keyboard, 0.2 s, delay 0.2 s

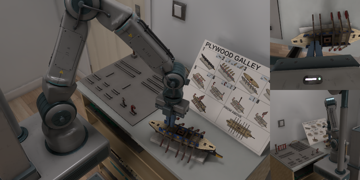R 98 732 664, -1 100 1, 84 1 -54, 3. Base. Camera 840, -3 65 76, 100 5 0

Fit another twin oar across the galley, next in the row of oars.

> f2 x3
